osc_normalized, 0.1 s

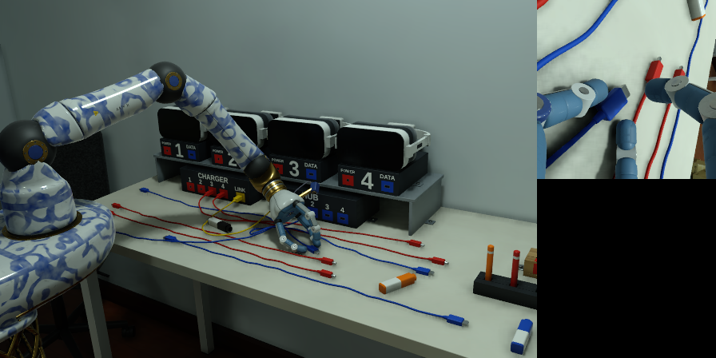R 501 -390 24, -24 -78 -58, -90 -4 43, 35, tips 0 -25 146, 22 13 146, -22 13 147. Base. Camera -526 -1036 612, 76 56 -33, 58 -81 -6

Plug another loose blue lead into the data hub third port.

[0.000, 0.000, -0.010, 0.000, 0.000, 0.000, 0.51, 0.000, 0.000, 0.000, 0.000, 0.000, 0.000, 0.000, 0.000, 0.000, 0.000, 0.000, 0.000]
